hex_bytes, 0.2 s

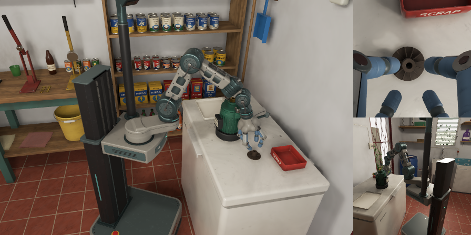R 389 844 1071, 30 95 -9, -61 13 -78, 51, tips 0 -35 157, 35 0 157, 0 35 157, -35 0 158. Base. Camera 927, 0 54 84, 100 -1 0

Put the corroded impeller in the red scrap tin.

7EF7F08F58057AC80FBCD8008348007BF8008018007C580B8448007FF800800800
